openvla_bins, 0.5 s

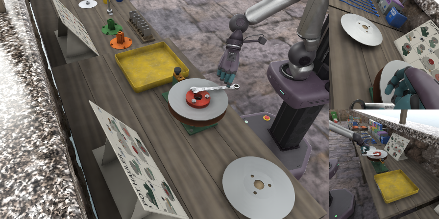R 267 -109 1111, -1 71 70, -31 67 -68, 15, tips 17 26 107, 17 68 108, 6 44 74, -10 40 66, -21 39 60. Base. Camera 1674, 1 -68 -73

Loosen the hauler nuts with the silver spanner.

132 127 129 131 94 93 39 128 128 128 128 128 128 128 128 128 128 128 128 128 128 128 128 128 128
